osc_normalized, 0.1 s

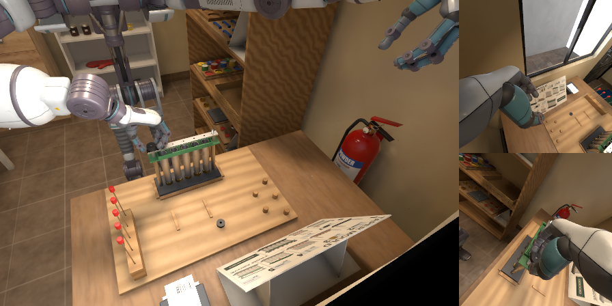R 512 11 247, 2 0 -100, -13 99 -1, 28, tips 21 33 153, 33 81 154, 9 83 154. L 808 541 596, -26 -47 -85, -96 20 18, 42, tips 22 -27 153, 30 -89 155, 6 -89 154. Base. Camera 1145 -17 807, -63 32 -71, 41 91 4

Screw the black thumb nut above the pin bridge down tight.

[0.000, 0.000, 0.000, 0.002, -0.004, 0.127, 0.56, 0.000, 0.000, 0.000, 0.000, -0.009, 0.000, 0.000, -0.006, 0.000, 0.000, 0.000, 0.000, 0.000, 0.000, 0.000, 0.29, 0.000, 0.000, 0.000, 0.000, 0.000, 0.000, 0.000, 0.000, 0.000, 0.000, 0.000, 0.000]
